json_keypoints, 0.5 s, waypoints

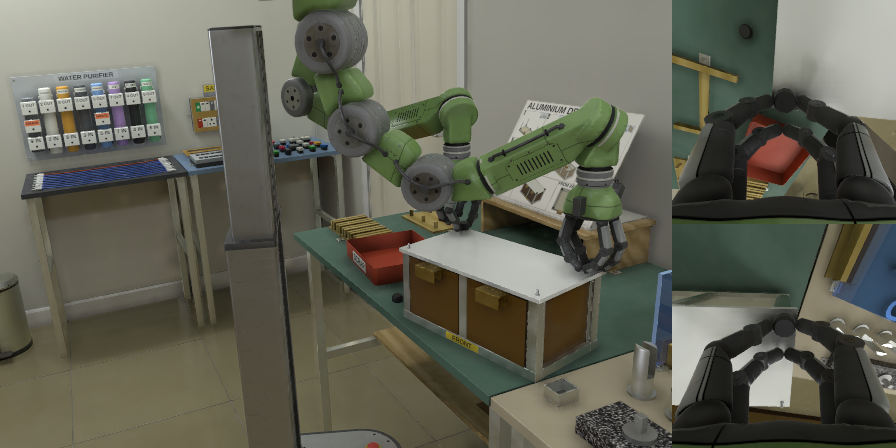R 517 -378 178, 0 0 -100, 58 -81 0, 24, tips 19 -19 147, 18 21 147, -18 7 143, -18 -8 143. L 345 -78 177, 0 0 -100, -79 -61 0, 24, tips 19 20 146, 18 -19 147, -18 -9 143, -18 6 143. Base. Camera 35 -1417 621, 3 95 -30, 100 -5 -6
{"right": {"points": [516.9, -377.8, 298.0, 504.0, -360.0, 178.0, 529.6, -395.8, 178.0], "thumb": [18.7, -19.0, 146.5], "index": [18.4, 20.9, 146.8], "middle": [-18.4, 7.3, 143.3], "ring": [-18.4, -8.4, 143.3]}, "left": {"points": [345.0, -78.3, 297.4, 327.7, -91.3, 177.4, 362.2, -64.6, 177.4], "thumb": [18.7, 20.1, 146.5], "index": [18.4, -19.5, 146.5], "middle": [-18.4, -9.0, 143.0], "ring": [-18.4, 6.2, 142.7]}, "base": [0.0, 0.0, 0.000]}

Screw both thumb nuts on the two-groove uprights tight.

{"right": {"points": [534.3, -385.7, 298.7, 507.4, -388.5, 178.8, 560.0, -382.7, 178.6], "thumb": [18.7, -24.0, 146.5], "index": [18.4, 24.1, 145.9], "middle": [-18.4, 22.0, 145.6], "ring": [-18.4, -23.5, 146.3]}, "left": {"points": [338.7, -96.0, 299.0, 342.9, -121.9, 179.0, 335.3, -70.1, 178.9], "thumb": [18.7, 23.6, 146.3], "index": [18.4, -24.5, 146.5], "middle": [-18.4, -22.2, 146.2], "ring": [-18.4, 22.4, 145.9]}, "base": [-0.1, -0.3, 0.000]}
